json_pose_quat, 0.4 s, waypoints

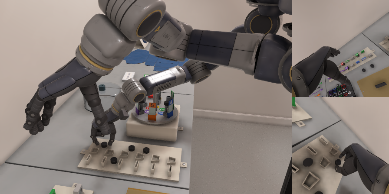R 594 -49 26, 0 0 -100, 99 17 0, 18, tips 15 25 124, 15 71 125, 6 44 74, -10 40 66, -21 39 60. L 497 344 359, 0 0 -100, -100 0 0, 96, tips 15 12 123, 21 -106 124, 4 -106 125, -13 -107 122, -28 -104 102. Base. Camera 302 710 612, 16 -88 -44, -98 -18 1
{"right": {"position": [0.594, -0.049, 0.026], "rotation": [0.000, -0.643, -0.766, -0.001], "gripper": 0.018, "thumb": [0.015, 0.025, 0.124], "index": [0.015, 0.071, 0.125], "middle": [0.006, 0.044, 0.074], "ring": [-0.010, 0.040, 0.066], "little": [-0.021, 0.039, 0.060]}, "left": {"position": [0.497, 0.344, 0.359], "rotation": [0.000, 0.707, -0.707, -0.001], "gripper": 0.096, "thumb": [0.015, 0.012, 0.123], "index": [0.021, -0.106, 0.124], "middle": [0.004, -0.106, 0.125], "ring": [-0.013, -0.107, 0.122], "little": [-0.028, -0.104, 0.102]}, "base": [0.000, 0.000, 0.000]}

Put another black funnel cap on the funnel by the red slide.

{"right": {"position": [0.594, -0.049, 0.024], "rotation": [0.000, -0.640, -0.768, 0.000], "gripper": 0.008, "thumb": [0.015, 0.032, 0.124], "index": [0.015, 0.064, 0.125], "middle": [0.006, 0.044, 0.075], "little": [-0.021, 0.039, 0.059]}, "left": {"position": [0.497, 0.343, 0.359]}}
